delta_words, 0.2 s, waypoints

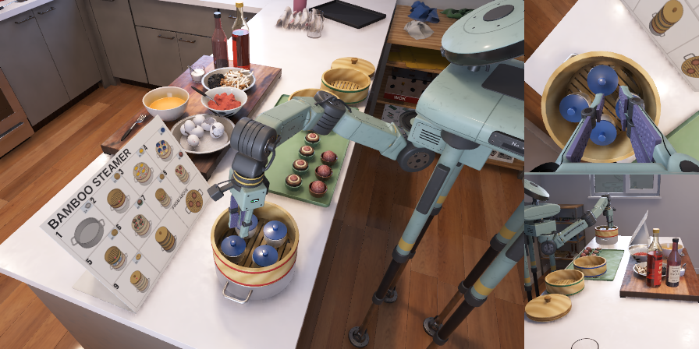R -47 649 518, -13 99 -6, -43 0 90, 24. Base. Camera 809, 0 68 73, 100 0 0

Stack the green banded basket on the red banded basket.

R right 27 up 6 away 47 tipaway 0 B500500500
